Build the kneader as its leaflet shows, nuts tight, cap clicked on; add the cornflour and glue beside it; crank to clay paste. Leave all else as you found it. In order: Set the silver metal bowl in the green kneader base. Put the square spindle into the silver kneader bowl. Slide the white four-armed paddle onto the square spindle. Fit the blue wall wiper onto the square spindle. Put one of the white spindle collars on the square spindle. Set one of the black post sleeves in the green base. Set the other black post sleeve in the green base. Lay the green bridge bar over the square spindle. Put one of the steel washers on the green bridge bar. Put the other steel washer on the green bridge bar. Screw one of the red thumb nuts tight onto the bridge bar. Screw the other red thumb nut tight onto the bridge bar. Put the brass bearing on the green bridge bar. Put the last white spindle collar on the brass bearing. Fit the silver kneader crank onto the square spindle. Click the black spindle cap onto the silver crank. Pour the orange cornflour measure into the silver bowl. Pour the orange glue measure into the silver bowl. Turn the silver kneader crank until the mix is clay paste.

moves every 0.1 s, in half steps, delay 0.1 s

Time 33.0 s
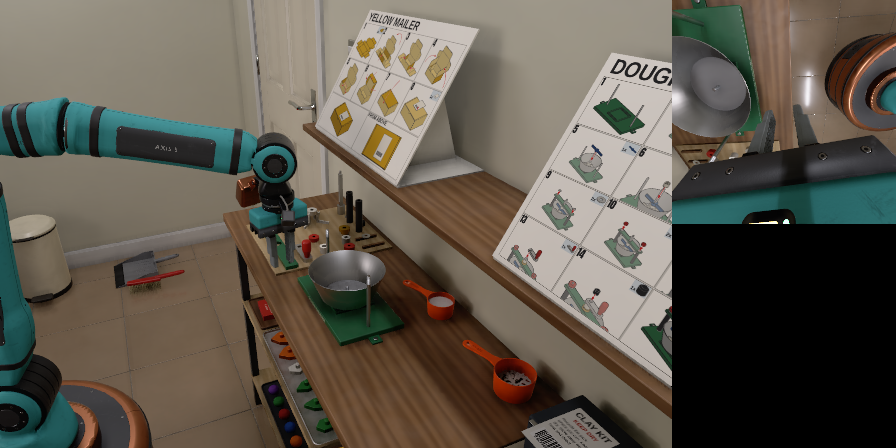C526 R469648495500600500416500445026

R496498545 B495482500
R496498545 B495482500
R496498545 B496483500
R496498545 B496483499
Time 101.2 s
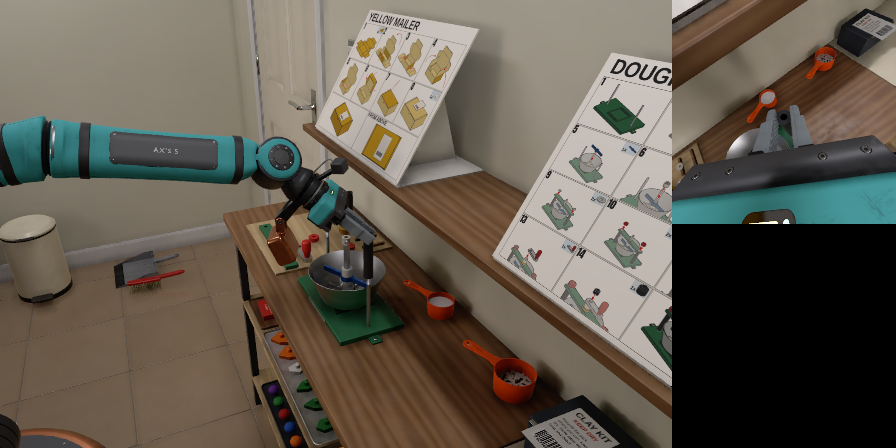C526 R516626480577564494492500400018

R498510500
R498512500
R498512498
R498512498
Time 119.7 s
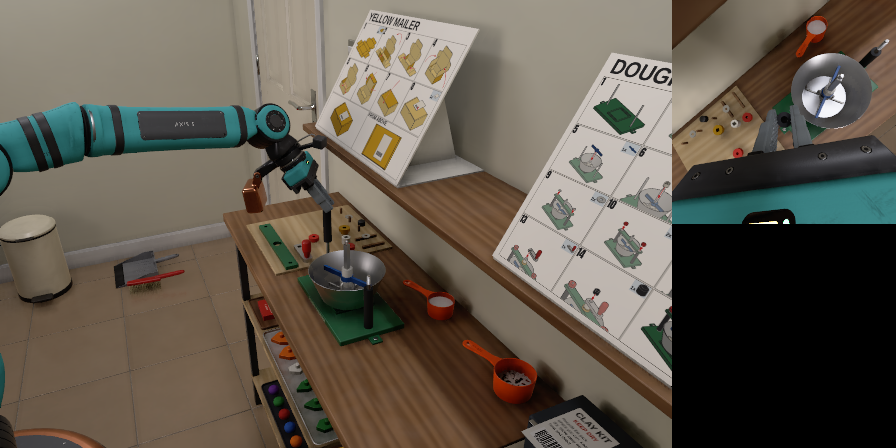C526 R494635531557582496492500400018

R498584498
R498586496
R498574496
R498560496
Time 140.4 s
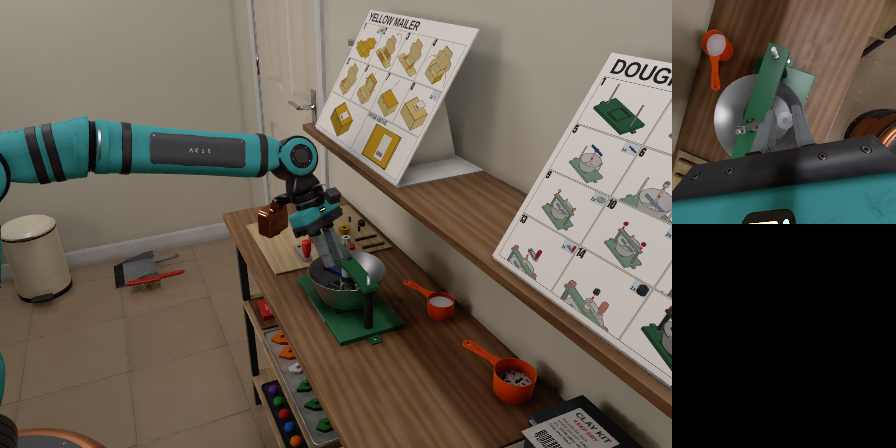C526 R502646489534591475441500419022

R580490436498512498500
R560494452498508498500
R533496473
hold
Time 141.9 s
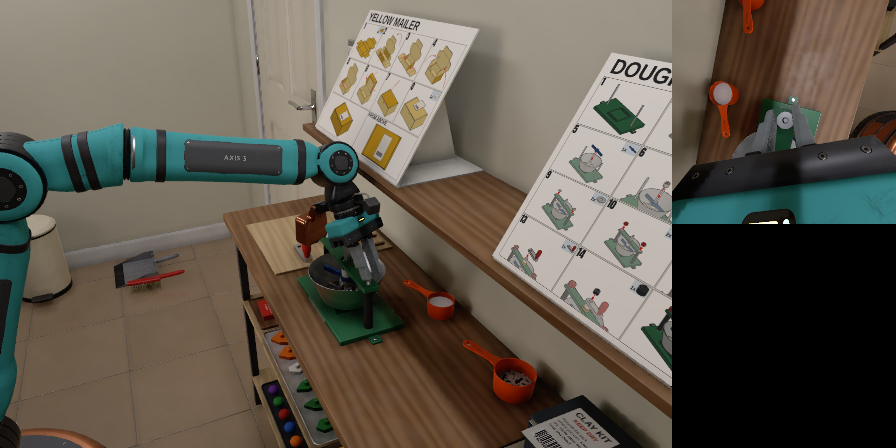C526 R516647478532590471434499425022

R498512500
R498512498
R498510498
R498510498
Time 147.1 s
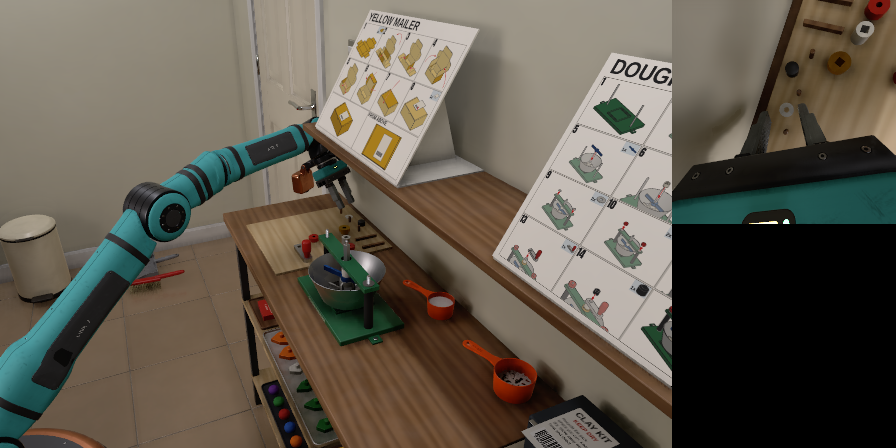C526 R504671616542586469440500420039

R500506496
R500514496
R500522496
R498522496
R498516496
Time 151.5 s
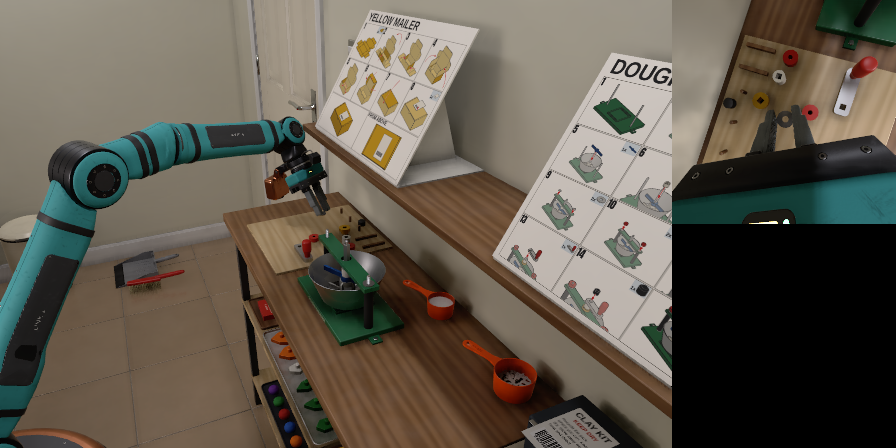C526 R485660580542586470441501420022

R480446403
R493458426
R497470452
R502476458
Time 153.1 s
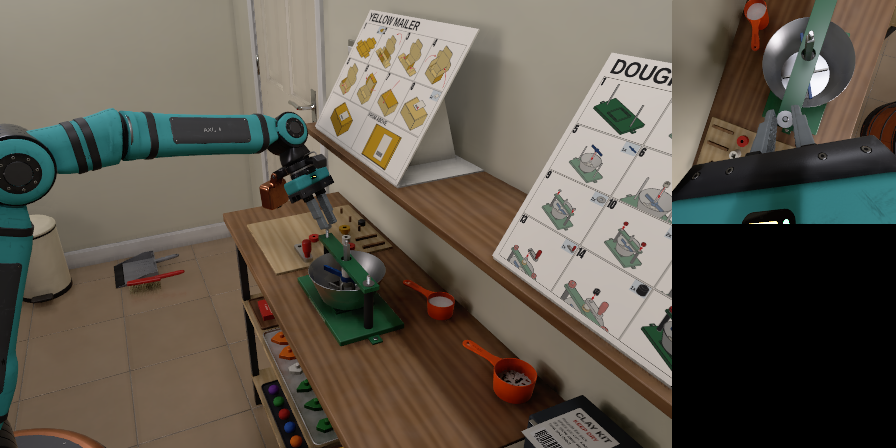C526 R493644529542586470440501420022

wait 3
R500500498
R500502500
R500506500
R498508500
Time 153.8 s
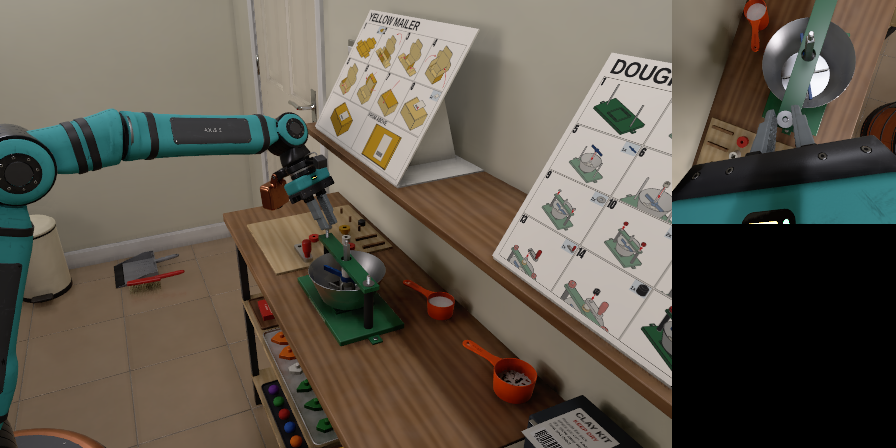C526 R494645530542586470440501420022

R498510498
R498510498500500498500
R500510498
R500510498
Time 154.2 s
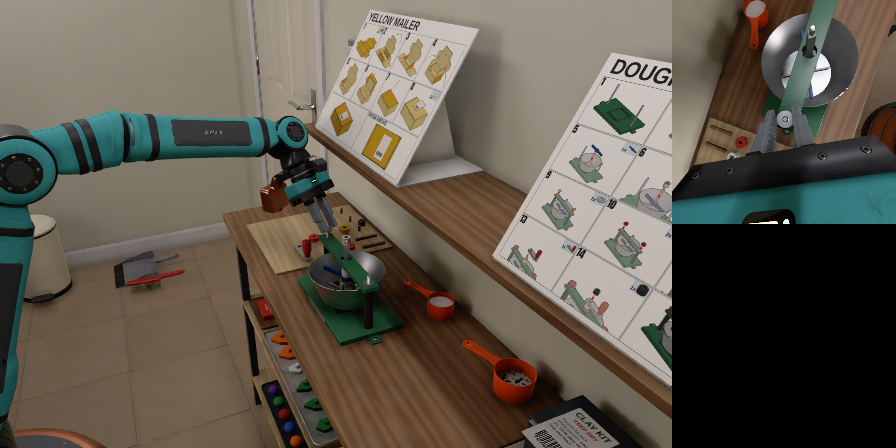C526 R494647530542585469440501420022

R498510498500500500500
R498510498
R498510498
R500510498
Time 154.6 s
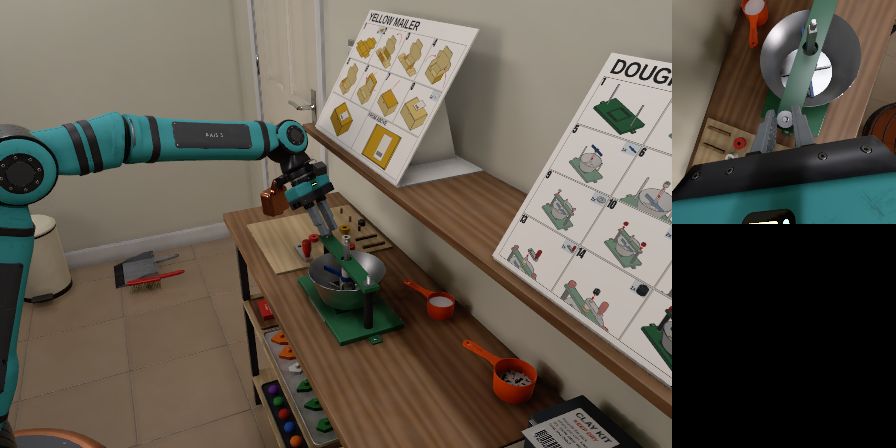C526 R494649530542585469440501420022

R500508496
hold
hold
R498498498
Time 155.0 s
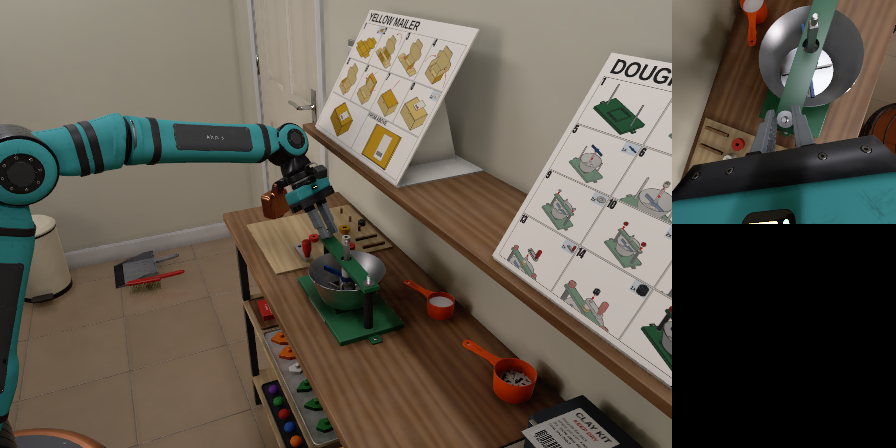C526 R494651530542585469440501420022

hold
hold
R498496498500500500514
hold
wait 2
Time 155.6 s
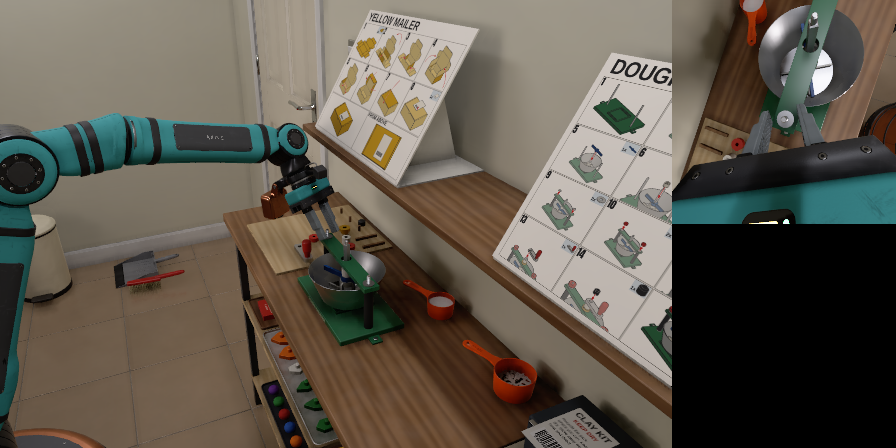C526 R494651530542585469440500420036

R500498498
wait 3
R492484503
R485468508
R475454514
R470450519500500500508
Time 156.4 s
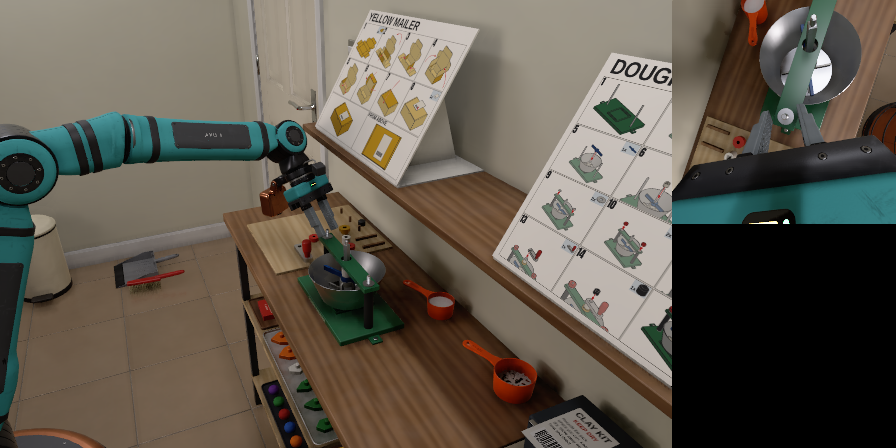C526 R492647531542585469440501420036

R472468521
R476490520502500500500
R482514518
R486528517
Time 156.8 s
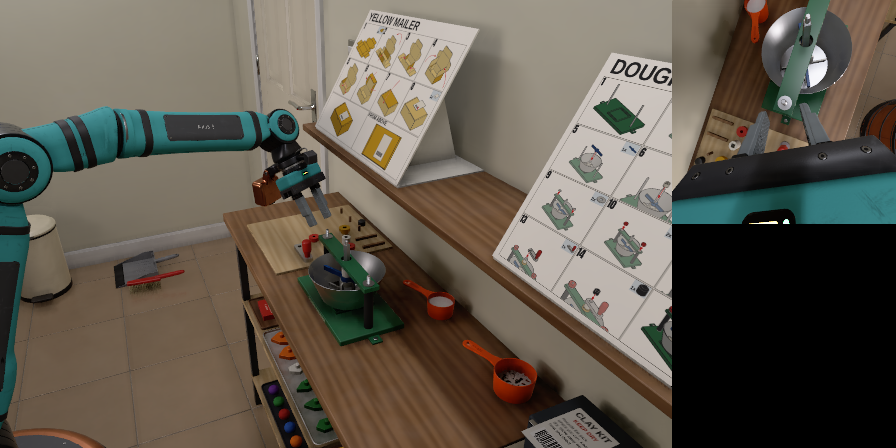C526 R488644535542585470440501420044

R485548528502498496500
R484568540503498494500
R496580557503498492500
R515580569
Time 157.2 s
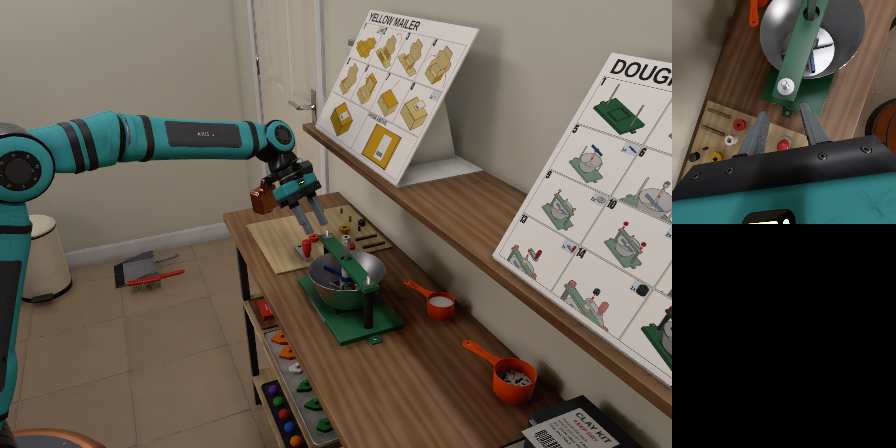C526 R485654541545585471441504419044

R544574580500500500500
R565568588501500506500
R575560587499500508500
R574552581501500508500
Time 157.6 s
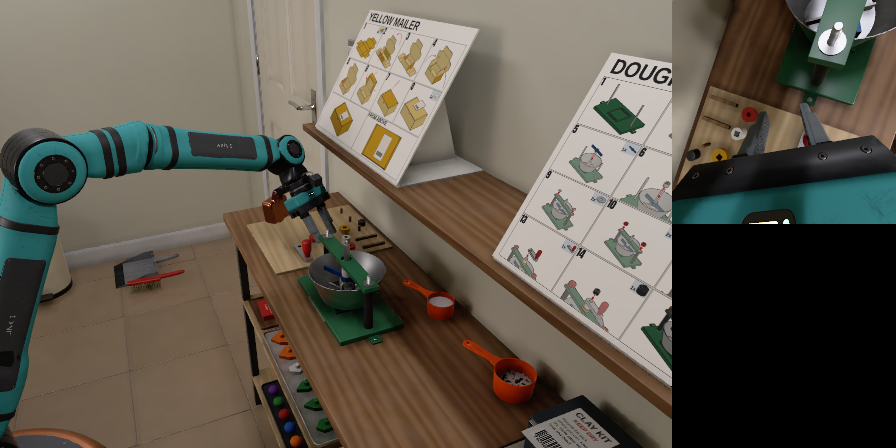C526 R494666555543585471441502420044

R559540565499500506500
R543528546500500504500
R525514526
hold
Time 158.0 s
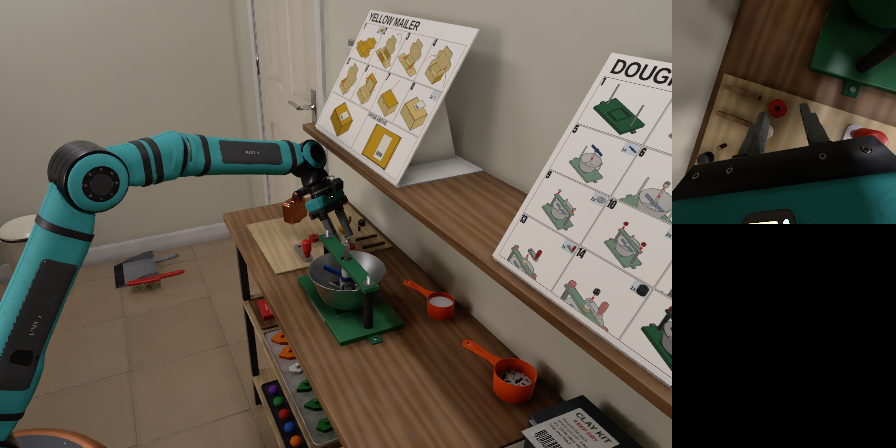C526 R503672565540586470440500420044

hold
R498496498500500500500
R498496498
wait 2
R506508495
R511520491
R517528488
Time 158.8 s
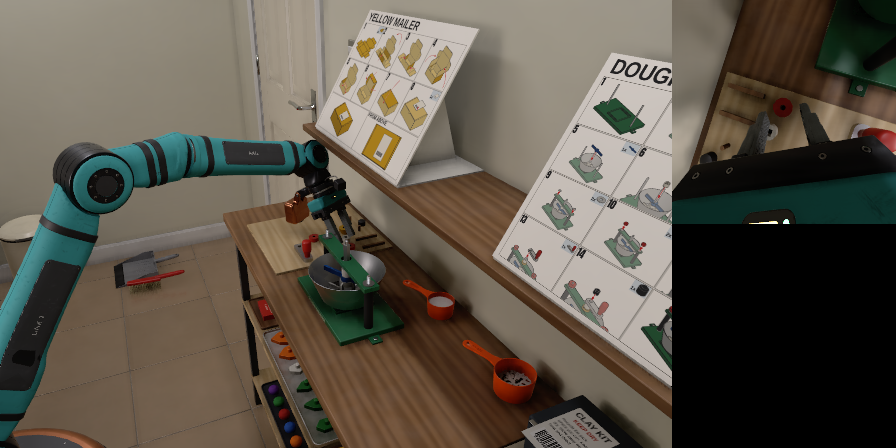C526 R503673565540587470440500420044

R515526488
R509516491
hold
hold
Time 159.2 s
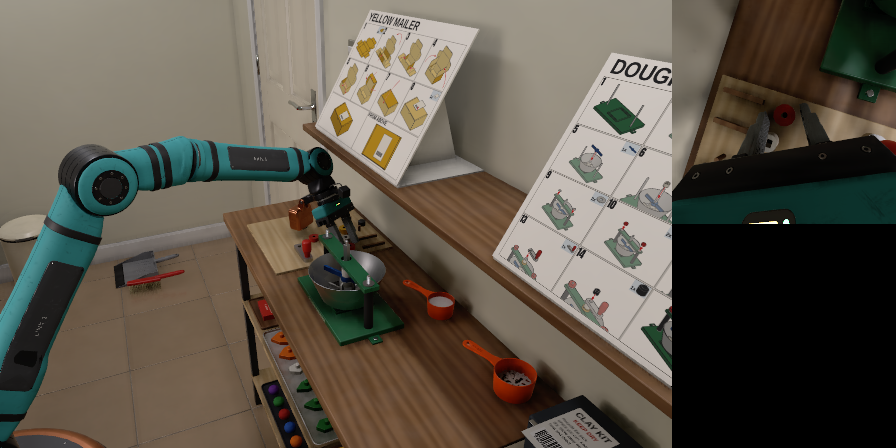C526 R506678563540587470440500420044

hold
R498496498500500500460
R500496498500500500460
R500496498500500500460
R500496498500500500472
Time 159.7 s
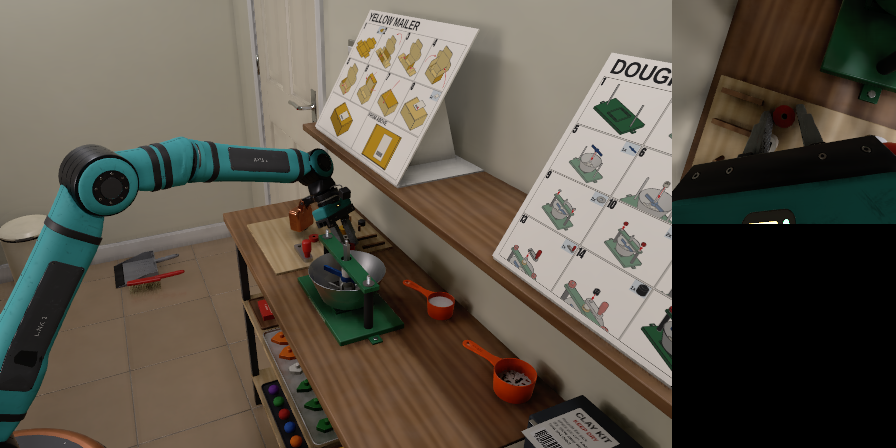C526 R506678563540586470440500420028

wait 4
R498484496
R493472493502498500500
R482464478502496500500
R466464457502492500500
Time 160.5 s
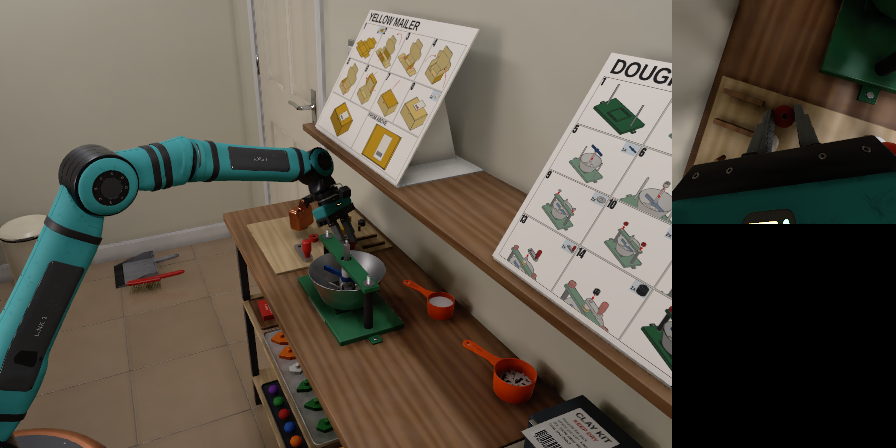C526 R506676563540587470441500419028

R447462433500488500500
R431458414500486500500
R422454401500484500500
R418454398500484500500
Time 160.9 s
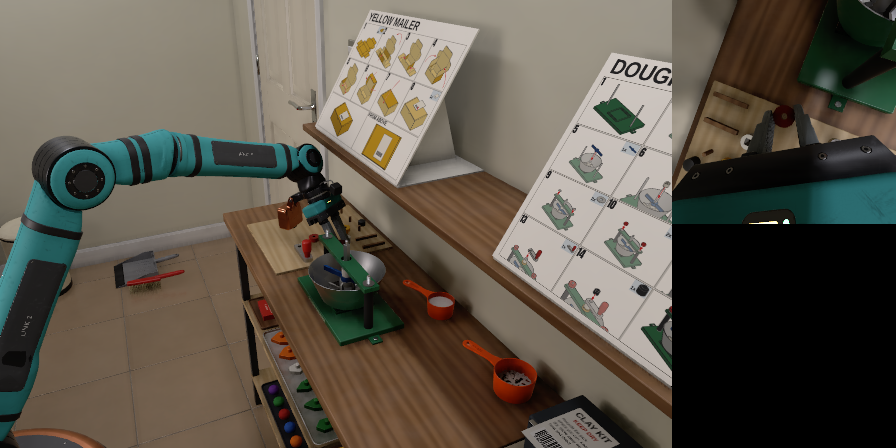C526 R497670552543586473446500416028

R417454394500482502500
R421452393500482502500
R435448388500480502500
R454442382500480500500
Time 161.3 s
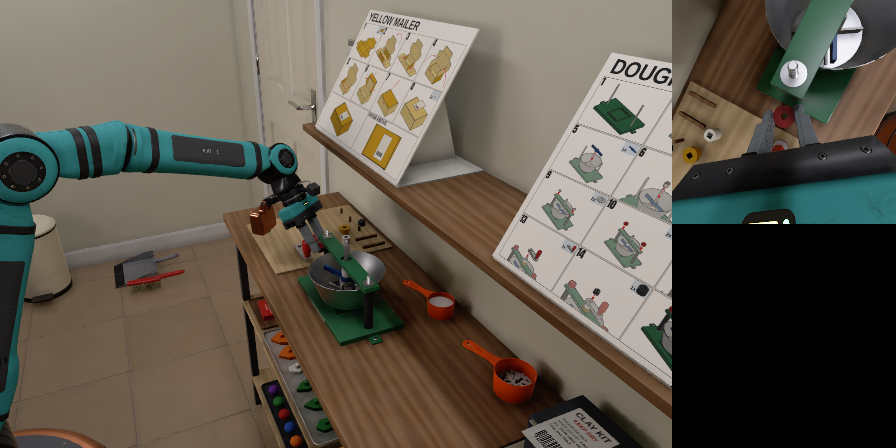C526 R484663535545587478456500410028

R484438379500478500500
R508434381500478500500
R537434386498478500500
R558436392498478500500
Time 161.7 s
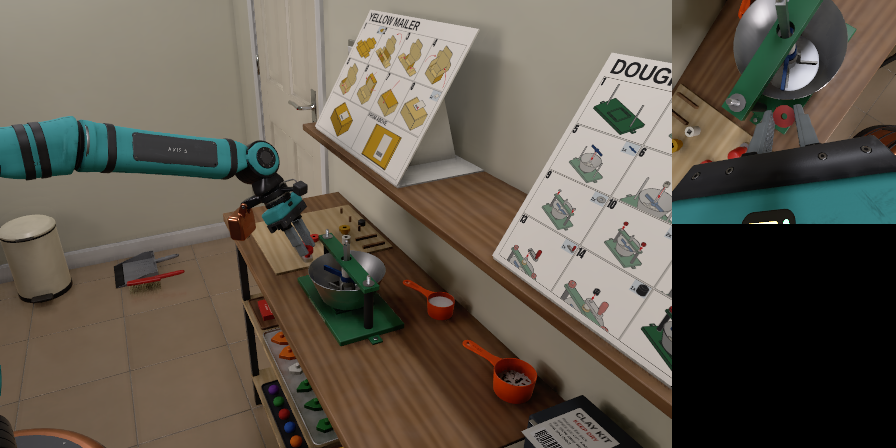C526 R482653515547587484468500405028

R574442396498480500500
R582452397500482500500
R588464397500486498500
R593476398500488498500
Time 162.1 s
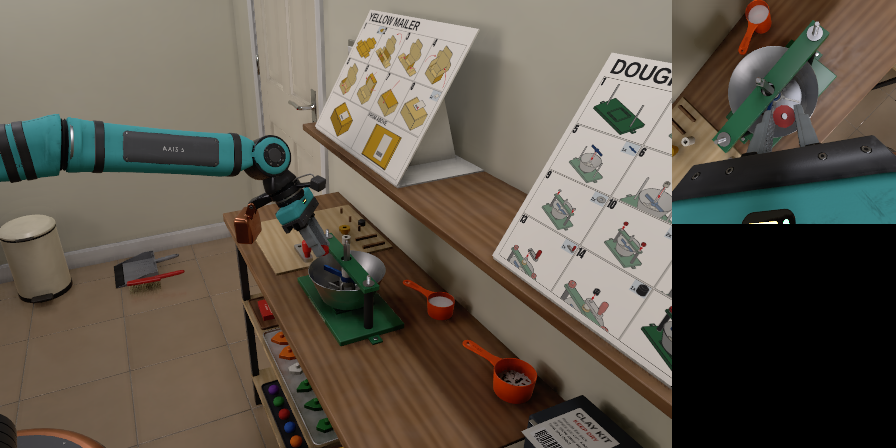C526 R495644499548587490479500402028

R593490406500492498500
R590500415500494498500
R572506433500496498500
R552506453
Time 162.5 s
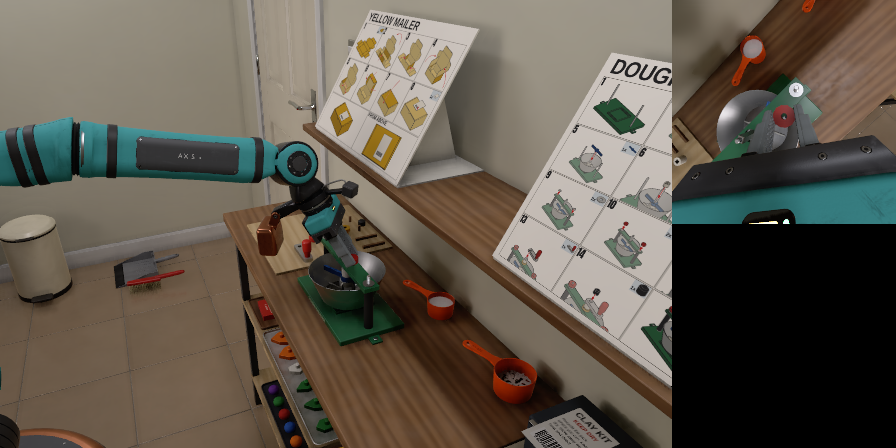C526 R510643484549587492485500401028

R528502473
hold
hold
hold
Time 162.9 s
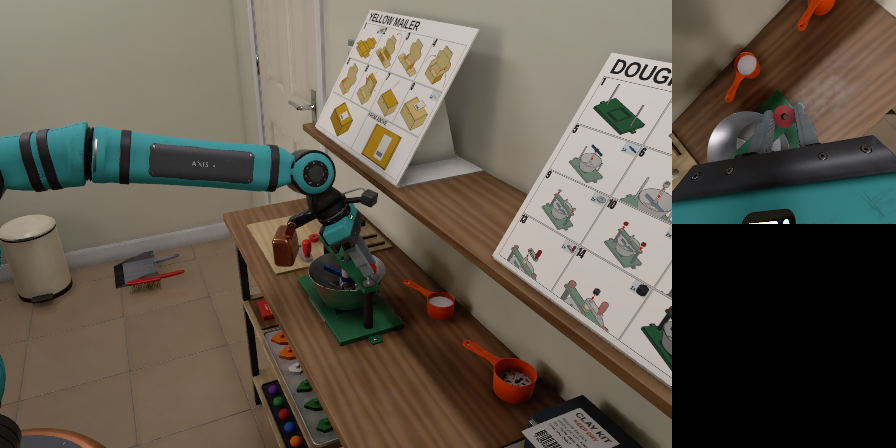C526 R516644479549587493485500401028

R498498500
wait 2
R498500500
R496502500
R496506500
R496508500
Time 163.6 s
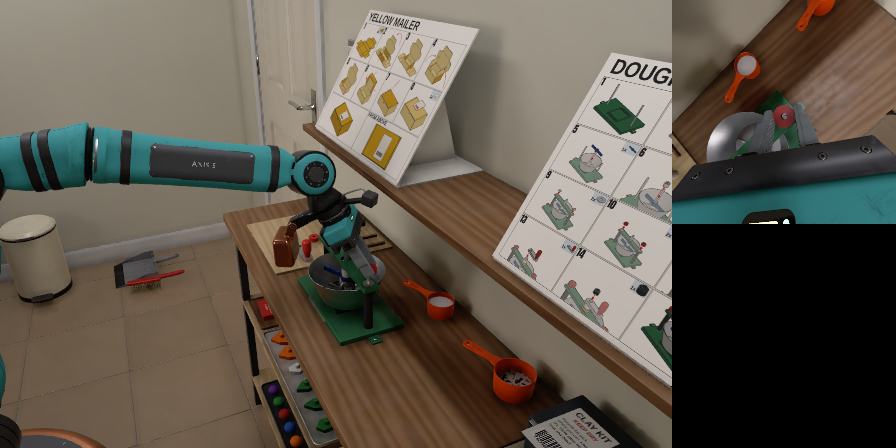C526 R515644479549587493485500401028

R498510500
R498510500
R498510498
R498510498
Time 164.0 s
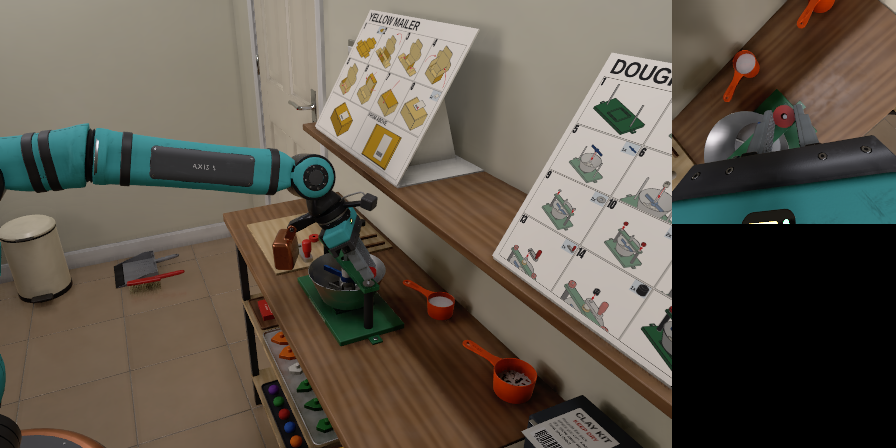C526 R515646479549587493485500401028

R498510498
R498510500
hold
R498502498
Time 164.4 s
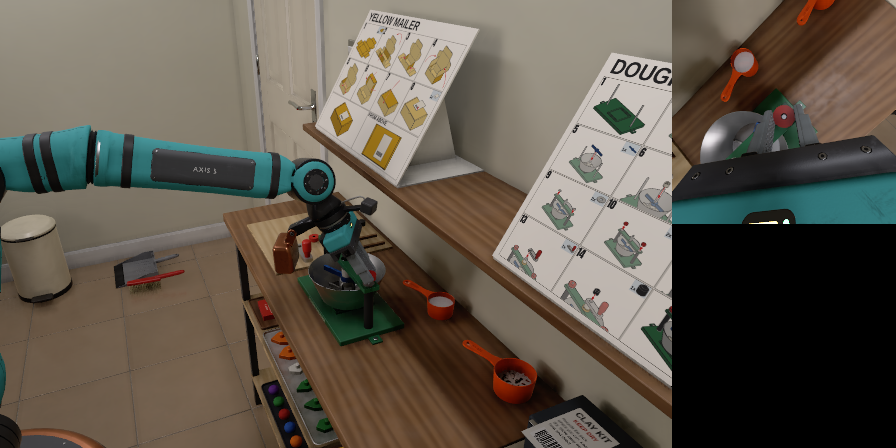C526 R515648479549587492485500401028

hold
hold
R498500498500500500510
R498500498500500500503
R506504499
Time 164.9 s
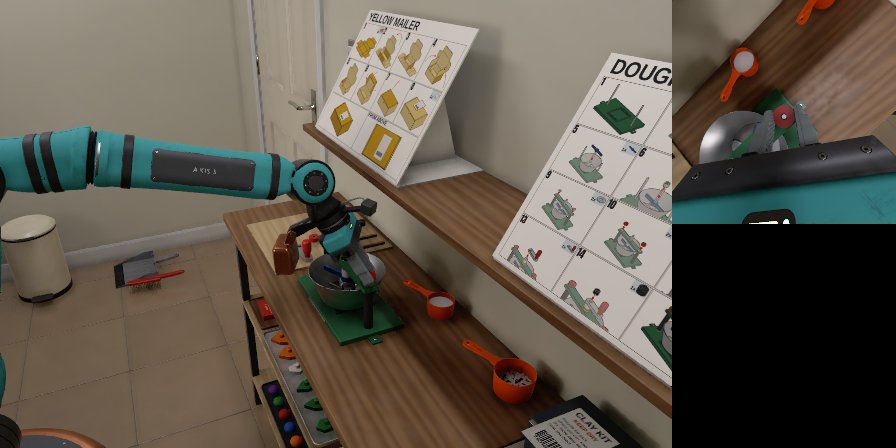C526 R515648479550587493485500401032

R520508504
R513510507
R483506510
R460502506
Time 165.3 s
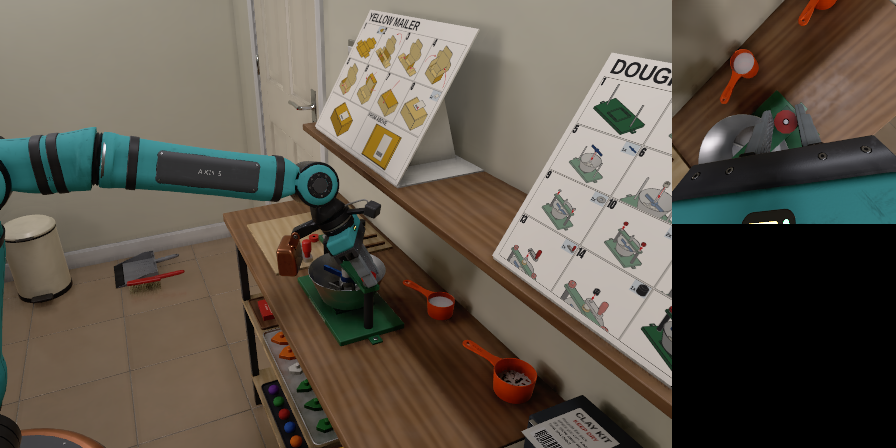C526 R517650480549587492485500401032

R461500496
R489498489
R528498481
R545498490
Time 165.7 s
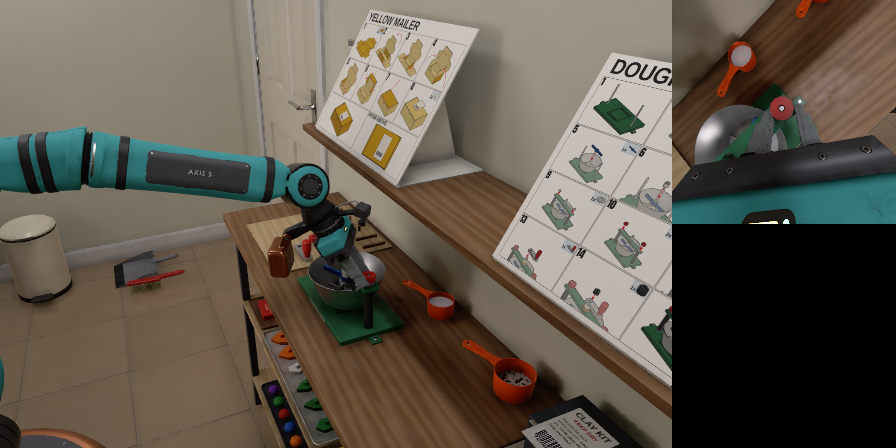C526 R513650479550586493485500401032

R538498500
R505498512
R467496515
R451496509
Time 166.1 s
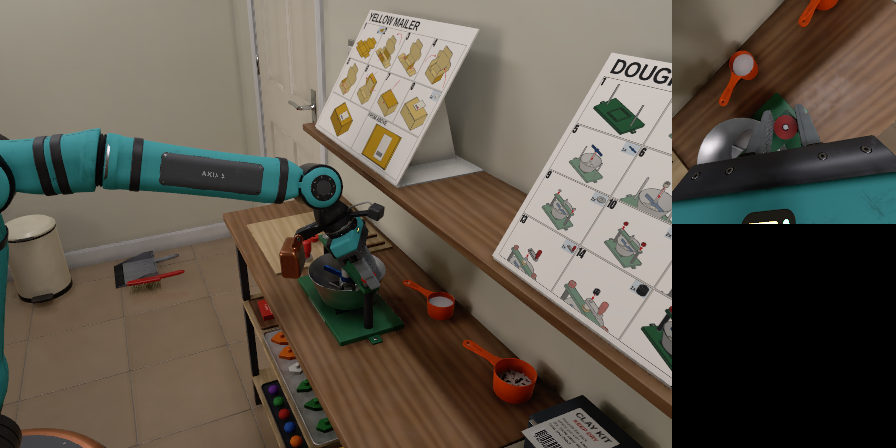C526 R518650479549587493485500401032

R458496498
R491496487
R528498483
R545498490
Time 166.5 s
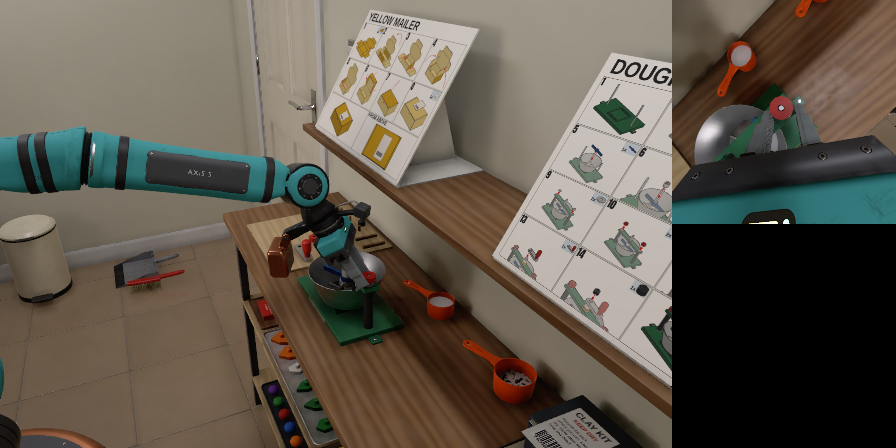C526 R513650479550586493485500401032

R538498502
R507498511
R467496515
R451496509
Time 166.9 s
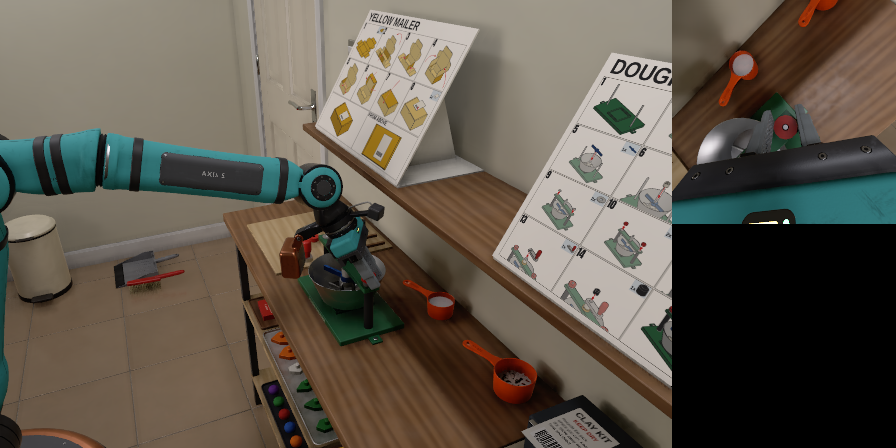C526 R518650479549587492485500401032

R458496498
R491496487
R528498483
R545498490
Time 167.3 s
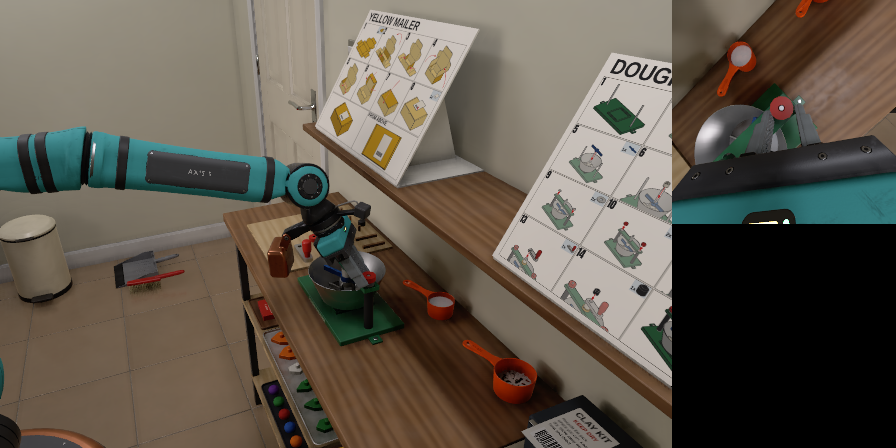C526 R513650479550586493485500401032

R538498500
R507498509
R467498515
R451496509
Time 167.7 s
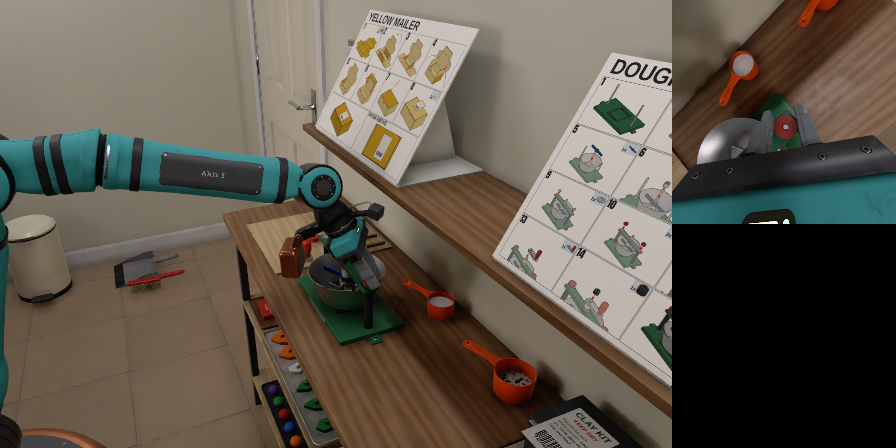C526 R518650479549587493485500401031

R458496498
R491496489
R530500481
R545500490
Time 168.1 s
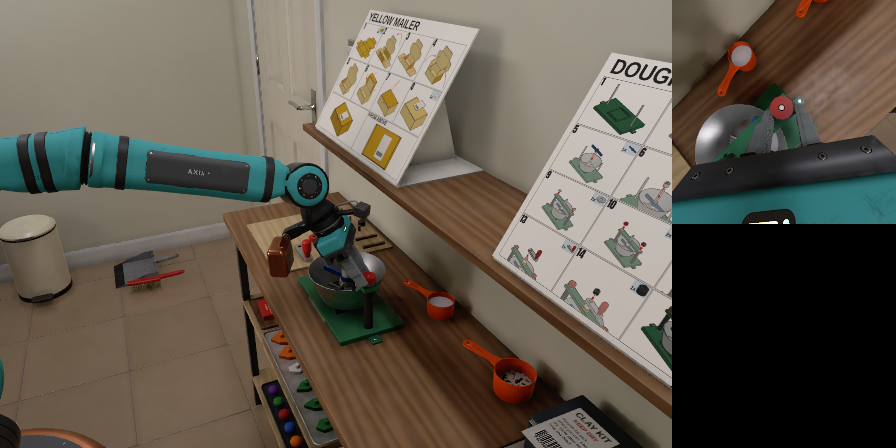C526 R513650479550586493485500401032

R538500500
R505498512
R469496515
R451496509
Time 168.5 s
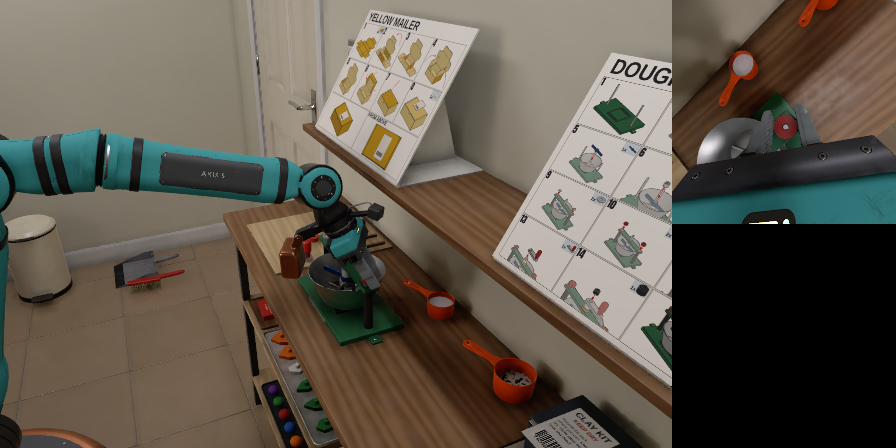C526 R518650479549587493485500401032

R458496498
R489496489
R528498483
R545498490
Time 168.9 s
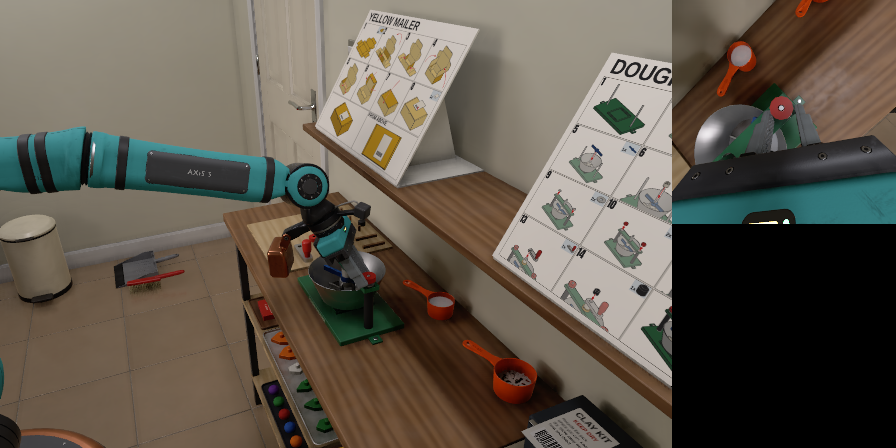C526 R513650479550586493485500401032

R538498500
R507498511
R468496517
R453496509
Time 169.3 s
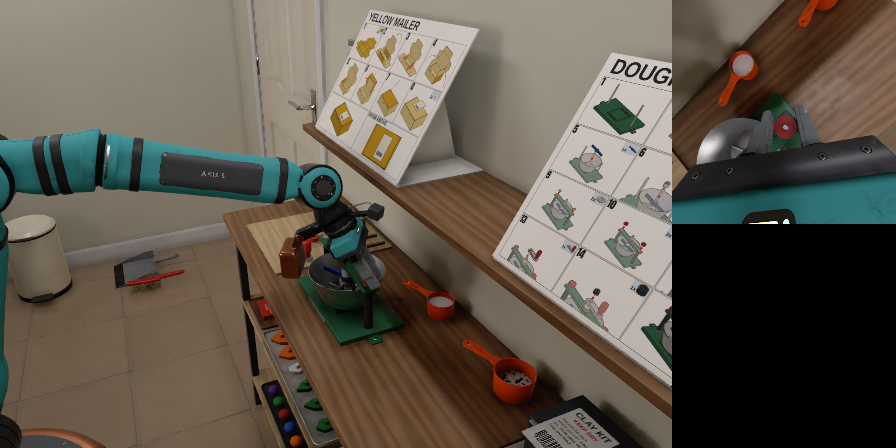C526 R518650479549587493485500401032

R458496498
R491496487
R528498483
R545498490
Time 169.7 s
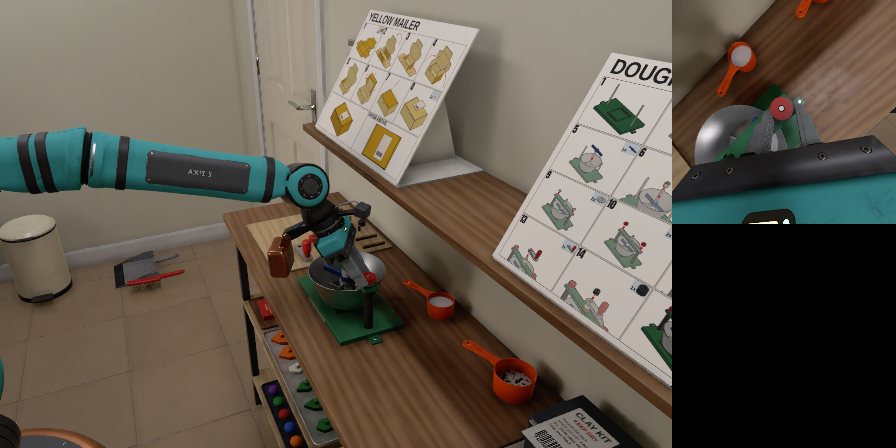C526 R513650479550586493485500401032

R538498500
R507498509
R467498515
R451496509
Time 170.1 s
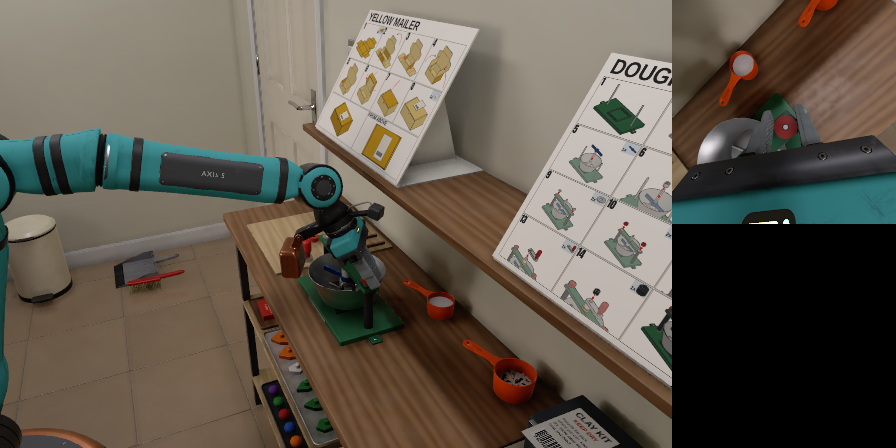C526 R518650479549587493485500401031

R458496498
R491496487
R530500481
R545500490
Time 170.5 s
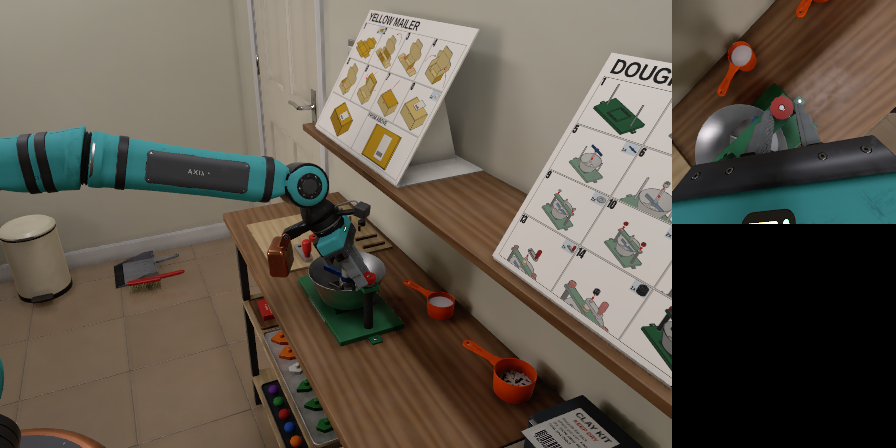C526 R513650479550586493485500401033

R538500500
R507498511
R469496515
R453496509
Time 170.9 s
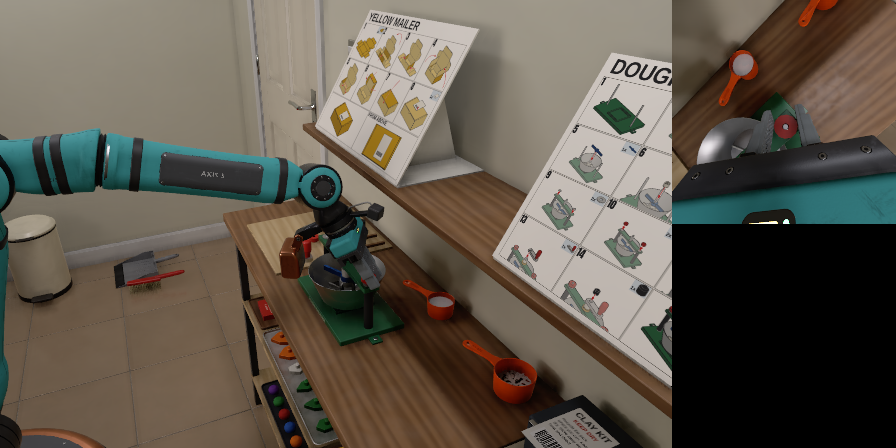C526 R518650479549587493485500401032

R458496498
R489496487
R528498483
R545498490
